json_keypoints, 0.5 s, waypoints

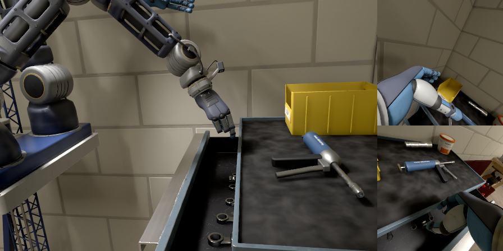R 761 44 1008, 24 36 -90, 50 -84 -21, 23, tips 12 15 105, 13 64 106, 6 37 63, -8 34 56. L 635 158 1345, 82 -46 -34, -48 -87 2, 81, tips 13 10 103, 18 -89 104, 3 -89 105, -11 -90 102. Camera 809 -698 1235, -19 94 -27, 98 18 -7
{"right": {"points": [732.9, 0.8, 1116.6, 750.9, 62.3, 1012.9, 772.0, 26.3, 1004.0], "thumb": [12.4, 14.9, 104.8], "index": [13.0, 63.7, 105.6], "middle": [5.5, 36.8, 62.5], "ring": [-8.5, 33.9, 55.6]}, "left": {"points": [537.0, 214.0, 1385.6, 611.0, 114.4, 1346.4, 659.7, 202.4, 1344.0], "thumb": [12.6, 10.3, 103.3], "index": [17.8, -89.0, 104.3], "middle": [3.4, -89.5, 105.3], "ring": [-10.6, -90.1, 102.1]}}

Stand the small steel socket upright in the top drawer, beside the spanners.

{"right": {"points": [710.2, 23.1, 1096.7, 764.0, 73.3, 999.6, 765.7, 31.9, 988.6], "thumb": [12.5, 14.8, 104.8], "index": [13.1, 63.8, 105.6], "middle": [5.5, 36.8, 62.2], "ring": [-8.5, 33.9, 55.1]}, "left": {"points": [536.9, 213.9, 1385.6, 611.0, 114.3, 1346.4, 659.7, 202.3, 1344.1]}}
